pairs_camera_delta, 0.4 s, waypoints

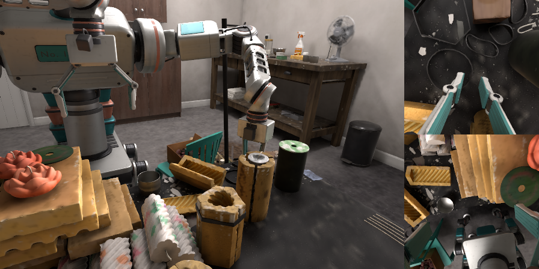R -252 -55 609, -2 93 38, -89 16 -44, 144. L 164 119 828, -2 93 38, 79 25 -56, 30. Camera 1071, 2 -93 -38

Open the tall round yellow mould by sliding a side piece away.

R: position x=+0 y=+0 z=+0 grip=+1 | L: position x=-1 y=-96 z=-48 rotation rx=-0.4 ry=+9.5 rz=+3.8 grip=+8
